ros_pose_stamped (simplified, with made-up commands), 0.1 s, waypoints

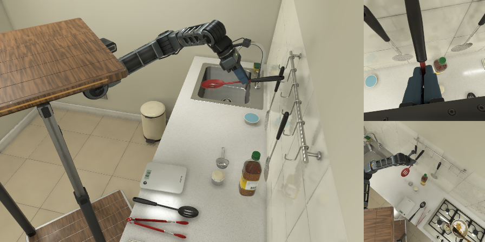R 796 -468 582, 39 -49 -78, -72 -69 7, 8. Camera 96 -1115 1179, 40 63 -67, 85 -53 1
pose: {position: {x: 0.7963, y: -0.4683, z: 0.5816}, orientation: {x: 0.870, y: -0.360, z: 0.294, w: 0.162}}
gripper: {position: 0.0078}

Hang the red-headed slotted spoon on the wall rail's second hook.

pose: {position: {x: 0.7957, y: -0.4689, z: 0.5653}, orientation: {x: 0.872, y: -0.360, z: 0.291, w: 0.160}}
gripper: {position: 0.0000}
